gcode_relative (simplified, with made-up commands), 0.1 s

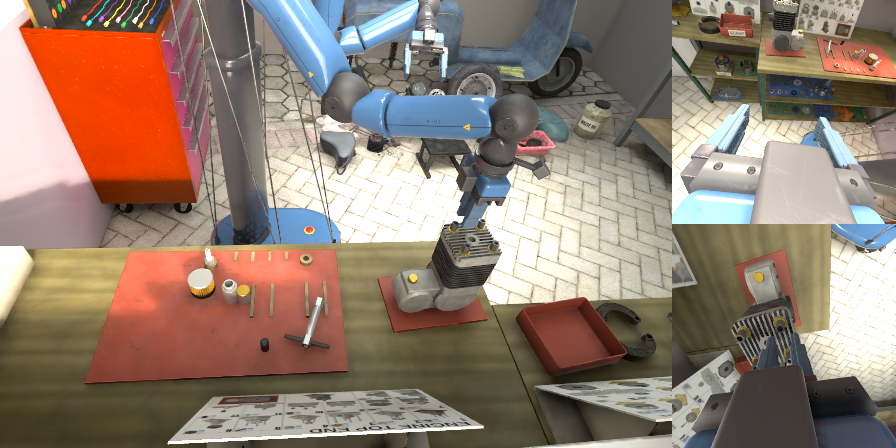R 651 -306 255, 0 0 -100, -52 86 0, 20. L 408 190 278, 33 -77 -54, -92 -39 0, 94. Base. Camera 612 -946 803, -24 65 -72, 90 43 8

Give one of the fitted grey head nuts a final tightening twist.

T1 G91 G1 X4.0 Y3.8 Z0.3 A0.0 B0.1 C7.5 S20.3
